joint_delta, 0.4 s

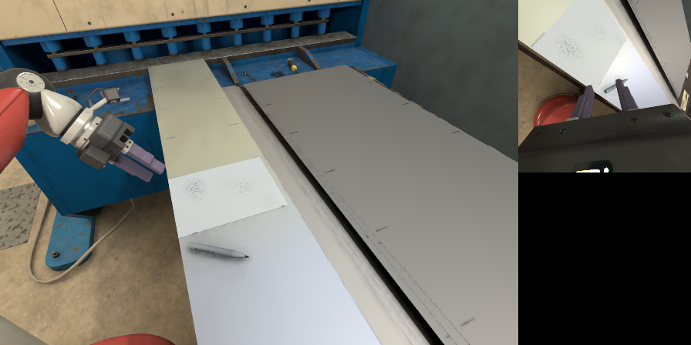R joints -12 -13 47 85 -30 93 0, 288 265 151, 62 -19 -76, 61 -49 62, 40. Torso joints 189. Camera 354 -191 506, 24 70 -67, 94 -35 -2

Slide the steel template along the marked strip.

R477479453572445359377500
